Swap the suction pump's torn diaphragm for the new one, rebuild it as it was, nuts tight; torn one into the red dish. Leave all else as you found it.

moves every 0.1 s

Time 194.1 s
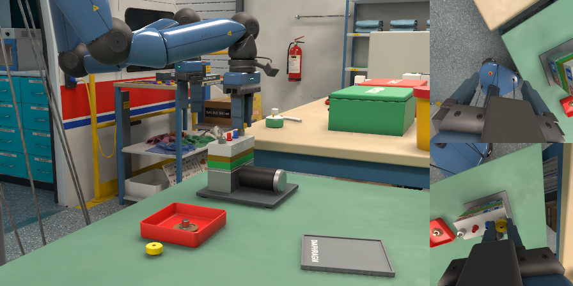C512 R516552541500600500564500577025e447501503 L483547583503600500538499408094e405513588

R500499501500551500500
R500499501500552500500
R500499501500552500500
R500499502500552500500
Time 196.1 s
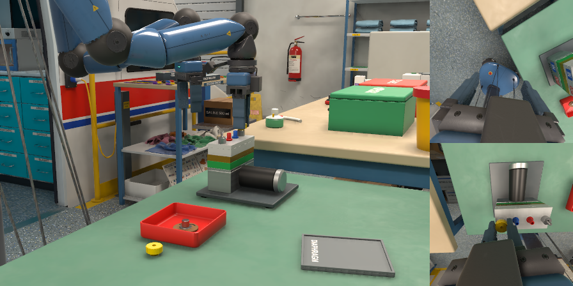C512 R516552542500600500468500405025e447501503 L483547583503600500538499408094e405513588

R499500500500514500500
R499500500500529500500
R500500500500537500500
R500500500500536500500
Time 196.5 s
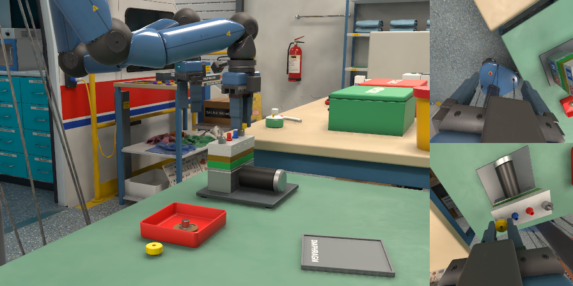C512 R516552542500600500433500426026e446501503 L483547583503600500538499408094e405513588

R500500500500523500500
R500500500500510500514
R500500499500505500500
R500500499500504500500
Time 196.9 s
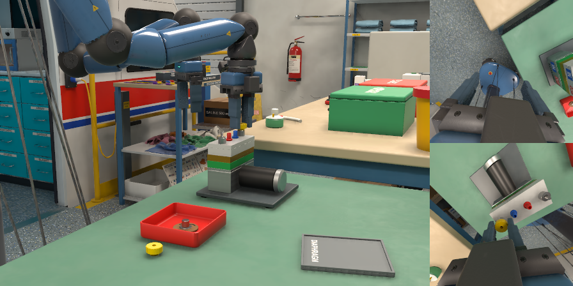C512 R516552542500600500422500437035e446501503 L483547583503600500538499408094e405513588

hold
hold
hold
hold
R499489498500499500500
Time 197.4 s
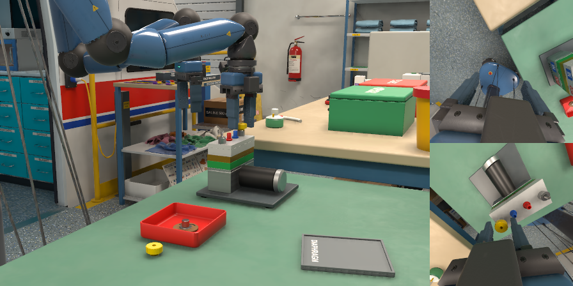C512 R516551541500600500421500438040e446501503 L483547583503600500538499408094e405513588

R497479495500497500500
R494479485500491500500
R490483475500485500500
R488489471500483501500
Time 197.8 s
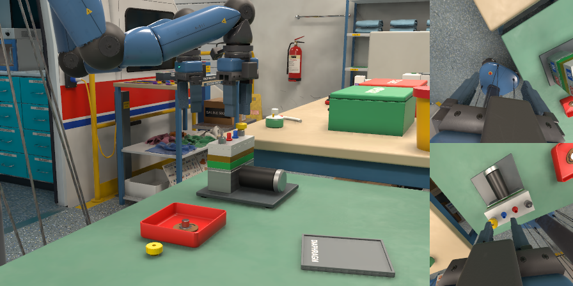C512 R513543534500600500433500426040e444503500 L483547583503600500538499408094e405513588

R488495471500482500500
R488499471500482499500
R488501471500482499500
R488502472500483499500
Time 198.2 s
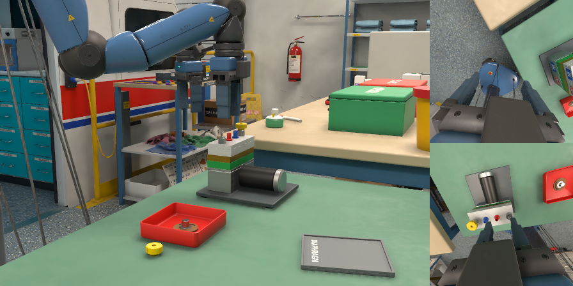C512 R508542521501600501456501410040e437507493 L483547583503600500538499408094e405513588

R489504472499483499500
R489505471499482500500
R488506471499482500500
R488506471499483500500
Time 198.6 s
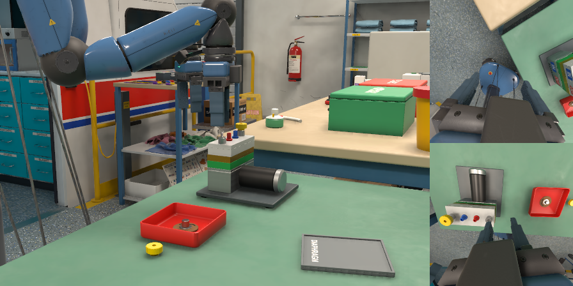C512 R502545508502600501481501402040e429510488 L483547583503600500538499408094e405513588

R488507471499483501500
R488507472499482502500
R488508472499482501500
R488509471500483500500
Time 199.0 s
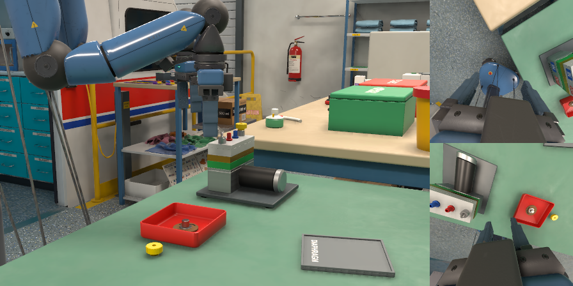C512 R497548495501600500508500400040e422512484 L483547583503600500538499408094e405513588

R488509471500483501500
R488509471499482500500
R488510471499482500500
R488511472500482500500
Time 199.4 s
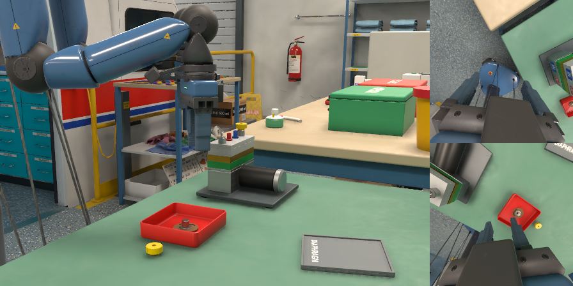C512 R492553482500600500535500406040e415513481 L483547583503600500538499408094e405513588

R488511472500482500500
R488512471499482500500
R488512471499483500500
R489513472500483500500
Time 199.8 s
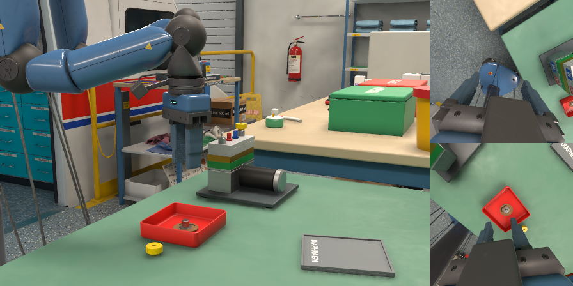C512 R487558469500600500559500419040e409513481 L483547583503600500538499408094e405513588

R488514472500482500500
R488514471499482500500
R488515471499482500500
R488516471500482500500
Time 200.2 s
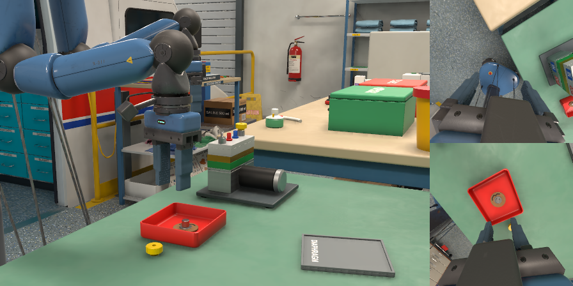C512 R481565456500600501579500439040e406513481 L483547583503600500538499408094e405513588

R488517471500482500500
R488520472499482500500
R489522473499483500500
R491525476499486500500
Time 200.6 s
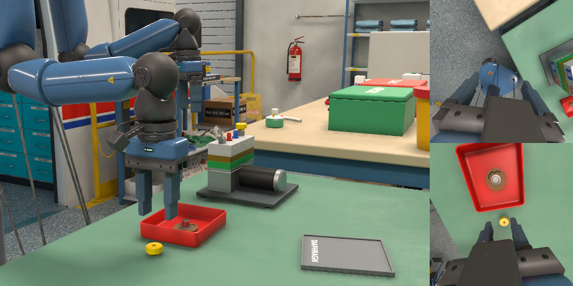C512 R476574444500600501592500461040e406513481 L483547583503600500538499408094e405513588

R493525481499489500500
R496519490500493500500
R499510497
hold
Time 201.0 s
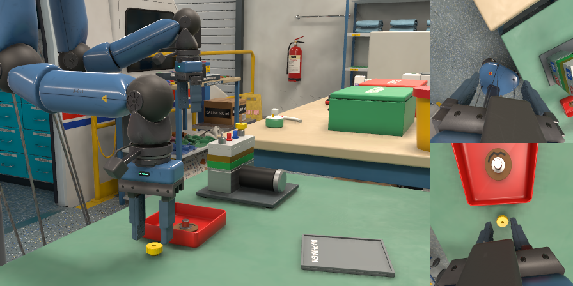C512 R475582440500600501595501469040e407513481 L483547583503600500538499408094e405513588

R499500500
hold
R500500500
R501501500
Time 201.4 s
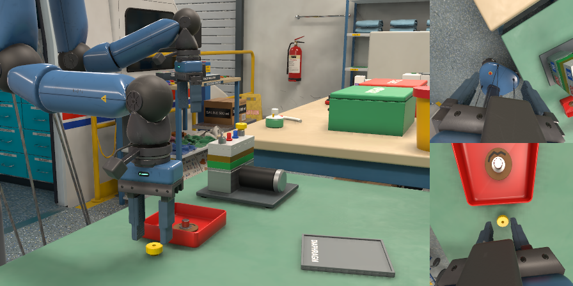C512 R475582440500600500595500469040e407513481 L483547583503600500538499408094e405513588

R501507500
R501513500
R501512500
R501507500
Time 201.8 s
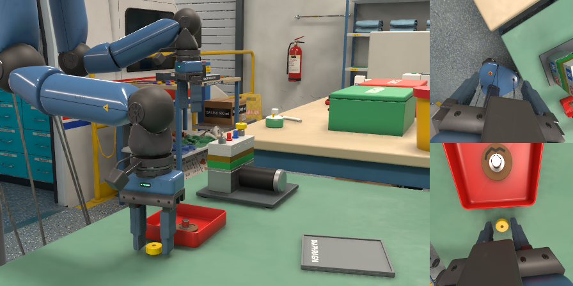C512 R475586440500600500595501469040e408513480 L483547583503600500538499408094e405513588

R500502500499500499500
R500500500
hold
R500500500500500500476
hold
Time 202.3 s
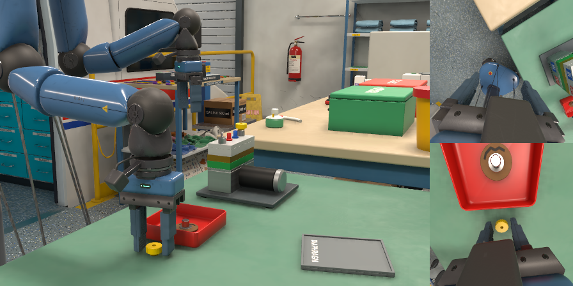C512 R475587440500600499595499469040e407513480 L483547583503600500538499408094e405513588

hold
hold
hold
hold
hold
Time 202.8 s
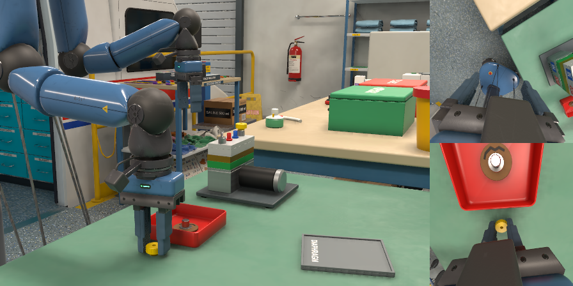C512 R475587440500600500595499469025e407513480 L483547583503600500538499408094e405513588

hold
R501490503500498500500
R502480508500496500500
R507475520500491500500
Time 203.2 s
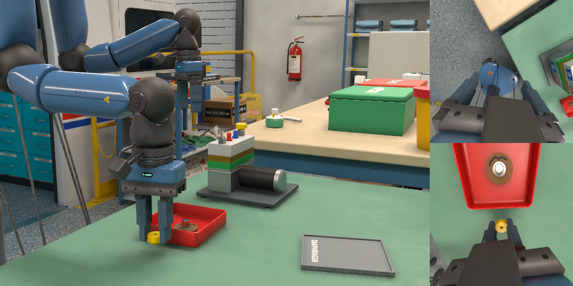C512 R476581443500600499596499473025e406513481 L483547583503600500538499408094e405513588

R511473530501486500500
R513473535501483500500
R513476536500483500500
R514479536500483500500
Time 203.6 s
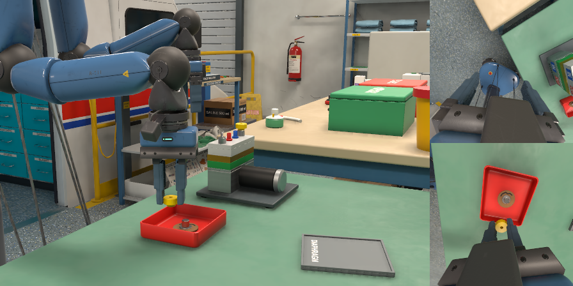C512 R482570458500600499600500498025e405513481 L483547583503600500538499408094e405513588

R514480536501483500500
R514480536501482500500
R514481536501482500500
R513482536501483501500
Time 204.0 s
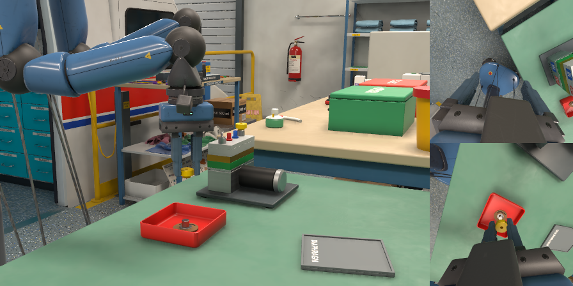C512 R488561474500600500597500525025e408513481 L483547583503600500538499408094e405513588

R513482536500483500500
R514483536500483500500
R514484535501483500500
R514484535501483500500
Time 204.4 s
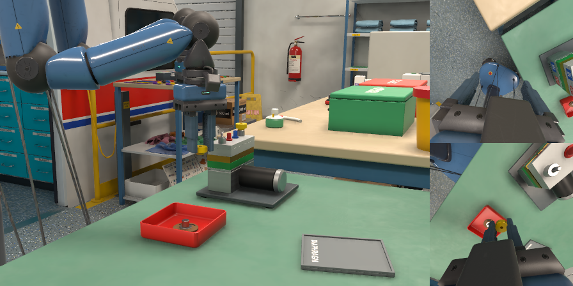C512 R494554490500600500587500550025e415513482 L483547583503600500538499408094e405513588

R513485536500483500500
R513486536500483500500
R513486536501483500500
R513487536501483500500
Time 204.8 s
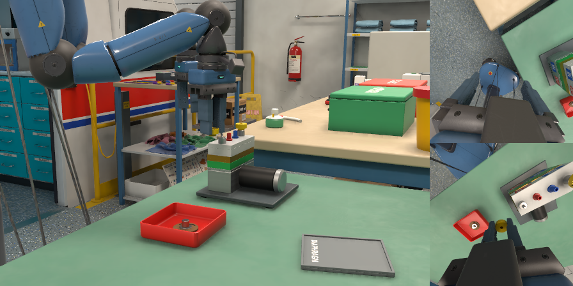C512 R500548506500600500571500571025e424511485 L483547583503600500538499408094e405513588

R513489535500483500500
R511493530500486500500
R509498523501489500500
R505502512501494500500
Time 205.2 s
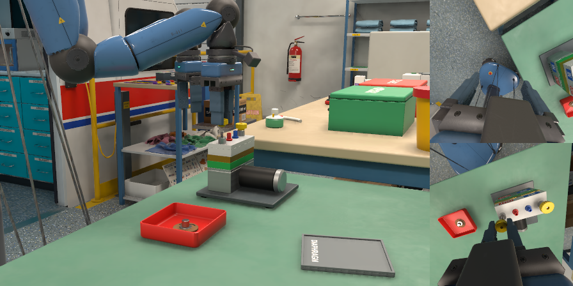C512 R504546518500600500555500583025e432509491 L483547583503600500538499408094e405513588

R501504503500498500500
R500502500
hold
hold
R500500500
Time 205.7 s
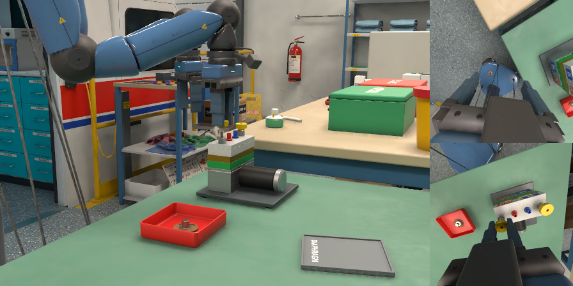C512 R504546519500600500554500584025e432509491 L483547583503600500538499408094e405513588

hold
R500502500
R499504500
R499505499
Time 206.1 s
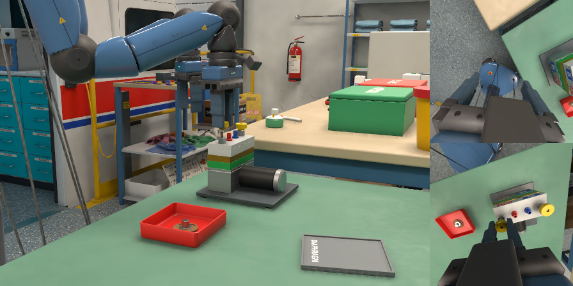C512 R504547519500600500555500584025e432509491 L483547583503600500538499408094e405513588

R500505500
R500505500
R500504500
R500506500
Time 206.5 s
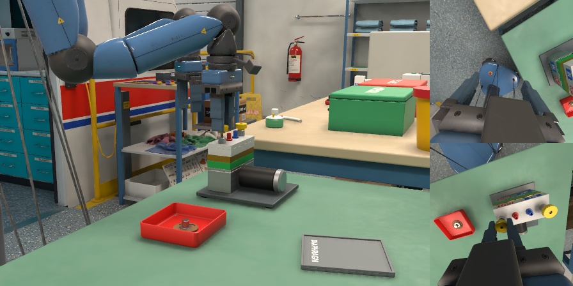C512 R504550519500600500555500584025e432509491 L483547583503600500538499408094e405513588

R500505500
R500503500
hold
hold
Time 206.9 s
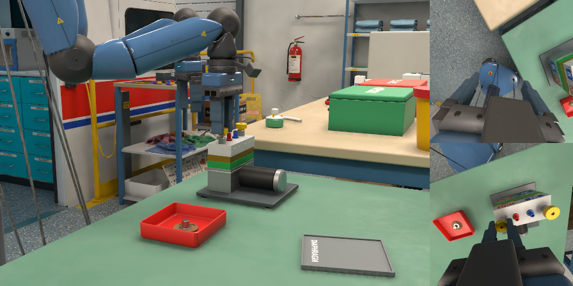C512 R504551519500600500555500584025e432509491 L482547583503600500538499408094e405513588

hold
R501501500500522500500
R501501500500543500500
R501501500500551499500
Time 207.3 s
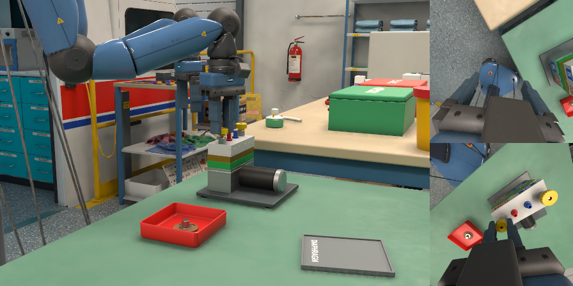C512 R504551519500600500584500555025e432509491 L482547583503600500538499408094e405513588

R501501500500552499500
R501501500500552500500
R501501500500552500500
R501501500500552499500
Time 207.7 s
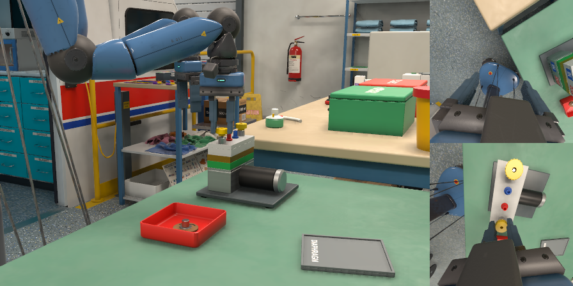C512 R504551519500600500598500479025e432509491 L482547583503600500538499408094e405513588

R501501500500552500500
R501501500500552500500
R501501500500552499500
R501501500500552500500
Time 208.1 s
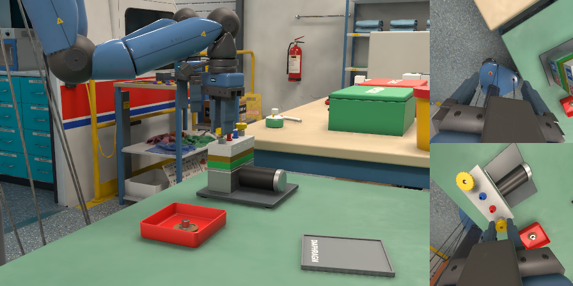C512 R504551519500600500554500416025e431509491 L482547583503600500538499408094e405513588

R501501500500552500500
R501501500500551499500
R501501500500551500500
R501501500500552500500
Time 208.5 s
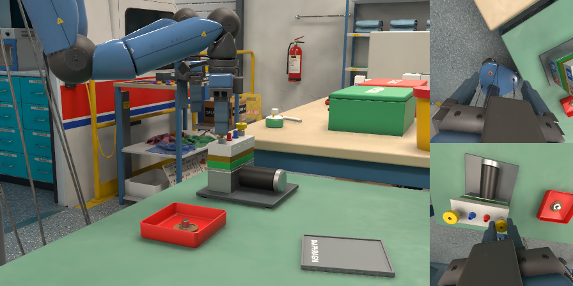C512 R504551519500600500480500402025e432509491 L482547583503600500538499408094e405513588

R501501500500552500500
R501501500500552500500
R501501500500552500500
R501501500500552500500
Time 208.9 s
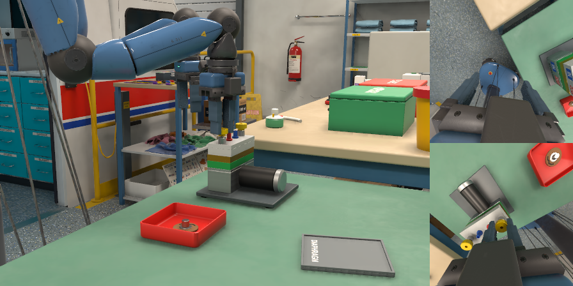C512 R504551519500600500417500445025e432509490 L482547583503600500538499408094e405513588

R501501500500552500500
R501501500500552500500
R501501500500552500500
R501501500500552500500
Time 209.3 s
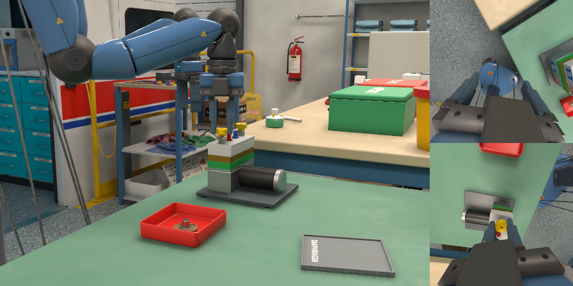C512 R504551519500600500402500520025e431509490 L482547583503600500538499408094e405513588

R501501500500551500500
R501501500500552500500
R500501500500549500511
R500501500500532500500
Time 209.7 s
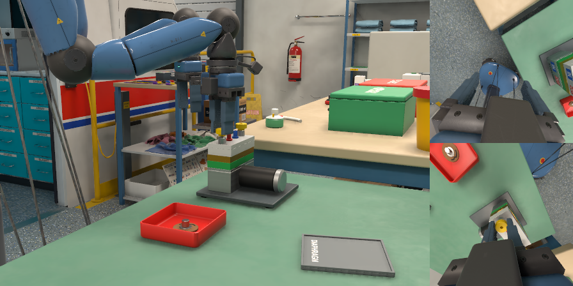C512 R504551519500600500440500580025e431509490 L482547583503600500538499408094e405513588

R500501500500513500500
R500501500500504500500
hold
R500499500
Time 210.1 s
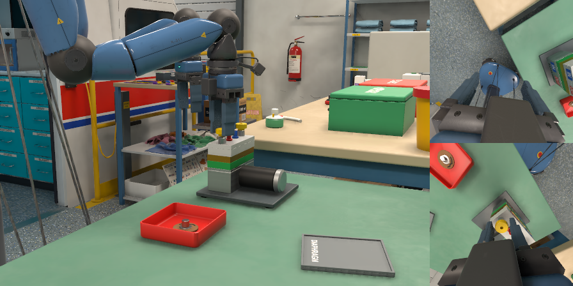C512 R504551519500600500445500584036e431509490 L483547583503600500538499408094e405513588

hold
hold
hold
R500500500500477500500
R500500500500454500500
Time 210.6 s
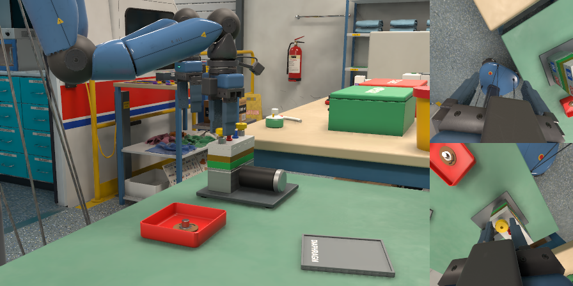C512 R504551519500600500434500575036e431509490 L483547583503600500538499408094e405513588

R500500500500447500500
R500499500500446500500
R500499500500446500500
R500500500500446500500
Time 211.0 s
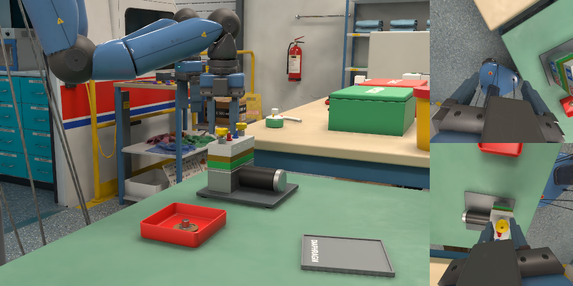C512 R504551519500600500400500502036e431509490 L483547583503600500538499408094e405513588

R499500500500446500500
R499500500500446500500
R500500500500446500500
R500500500500446500500
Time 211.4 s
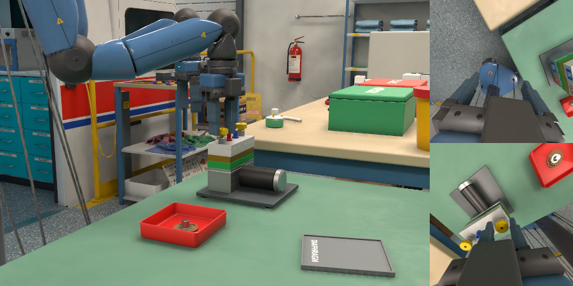C512 R504551519500600500431500428036e431509490 L483547583503600500538499408094e405513588

R500499500500446500500
R500499500500445500500
R500500500500446500500
R500500500500446500500
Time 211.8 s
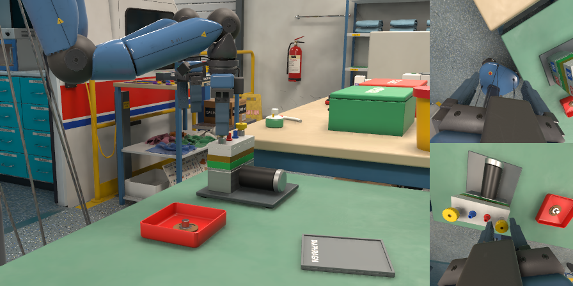C512 R504551519500600500507500400036e431509490 L483547583503600500538499408094e405513588

R500500500500446500500
R500500500500446500500
R500500500500446500500
R500499500500445500500
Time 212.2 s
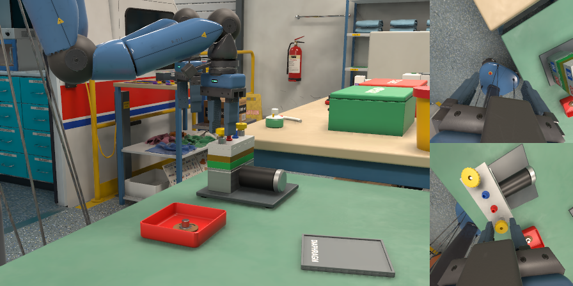C512 R504551519500600500578500438036e432509490 L483547583503600500538499408094e405513588

R499499500500446499500
R500500500500446499500
R500500500500446500500
R500500500500446500500
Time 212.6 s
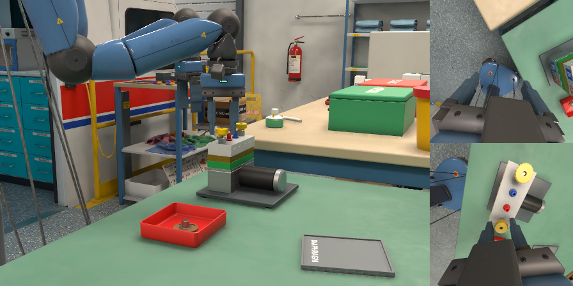C512 R504551519500600500599500516036e431509490 L483547583503600500538499408094e405513588

R500500500500446500500
R500500499499446500500
R500499500500445500500
R499499500500445500500
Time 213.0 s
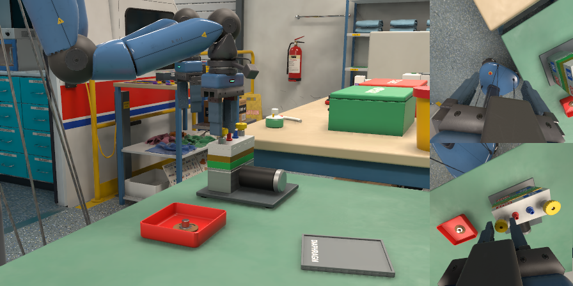C512 R505551519500600500555500584036e432509491 L483547583503600500538499408094e405513588

R499500500500446499500
R500500500500450500480
R500500500500467500500
R500500500500487500500
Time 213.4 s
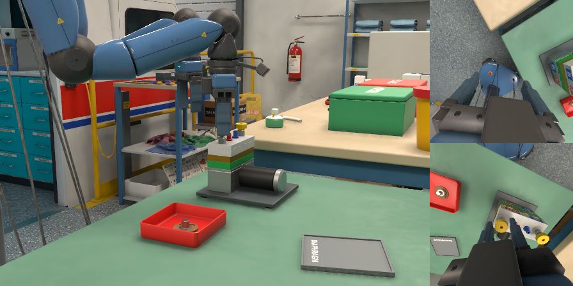C512 R504551519500600500488500599036e431509490 L483547583503600500538499408094e405513588

R500500500500497500500
R500499500500499500500
hold
hold
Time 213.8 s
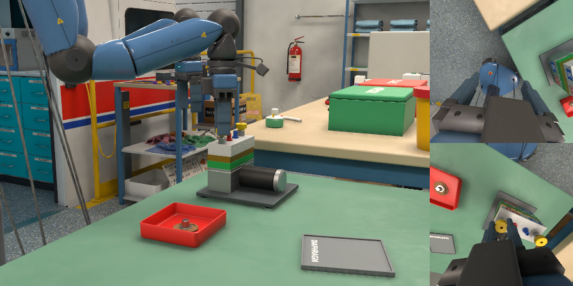C512 R504551519500600500485500599025e431509490 L483547583503600500538499408094e405513588

hold
hold
R500499500500523500500
R500499500500546500500
R500499500500554500500
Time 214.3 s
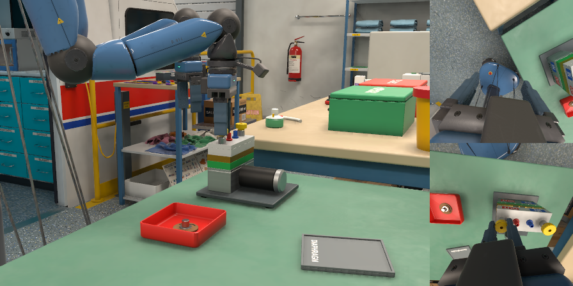C512 R504551518500600500529500596025e431509491 L483547583503600500538499408094e405513588

R500499500500554500500
R500499500501554500500
R500499500500555499500
R500499500500554499500
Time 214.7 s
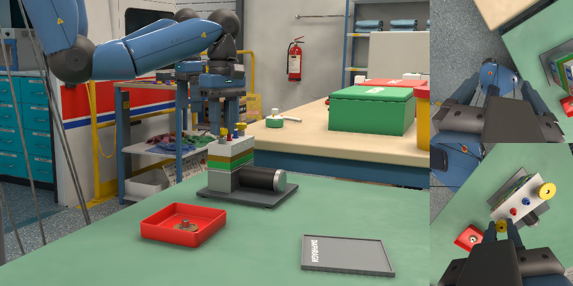C512 R504551518500600500591500542025e431509490 L483547583503600500538499408094e405513588

R500499500500554500500
R500499501500555500500
R500499501500554499500
R501499501500554500500
